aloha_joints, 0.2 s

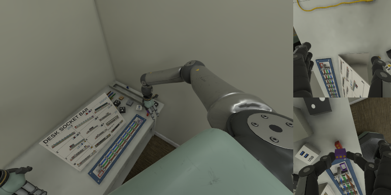R joints 74 35 -111 67 -62 1 -67, 549 -303 75, -8 -2 -100, -98 -20 8, 19, tips 0 -22 144, 23 82 143, 0 14 146, -23 82 143. L joints 99 71 -123 117 -66 -8 -32, 401 382 210, -1 -1 -100, 96 26 -1, 126, tips 0 76 145, 23 -74 147, 0 -74 147, -23 -74 147. Torso joints 918. Base. Head -30 50. Camera 123 -38 840, 55 -32 -77, -50 -87 0
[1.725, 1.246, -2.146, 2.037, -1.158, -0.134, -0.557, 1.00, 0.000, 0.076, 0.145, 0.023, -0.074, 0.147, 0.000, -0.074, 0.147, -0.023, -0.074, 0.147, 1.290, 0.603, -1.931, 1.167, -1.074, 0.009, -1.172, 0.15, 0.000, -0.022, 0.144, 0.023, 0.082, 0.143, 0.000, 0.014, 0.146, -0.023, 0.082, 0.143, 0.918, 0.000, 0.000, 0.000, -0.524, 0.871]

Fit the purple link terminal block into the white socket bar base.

[1.725, 1.247, -2.146, 2.039, -1.158, -0.135, -0.556, 1.00, 0.000, 0.076, 0.145, 0.023, -0.074, 0.147, 0.000, -0.074, 0.147, -0.023, -0.074, 0.147, 1.236, 0.608, -1.819, 1.190, -1.120, -0.036, -0.811, 0.04, 0.000, 0.003, 0.133, 0.023, 0.079, 0.145, 0.000, -0.023, 0.123, -0.023, 0.079, 0.145, 0.918, 0.000, 0.000, 0.000, -0.524, 0.871]
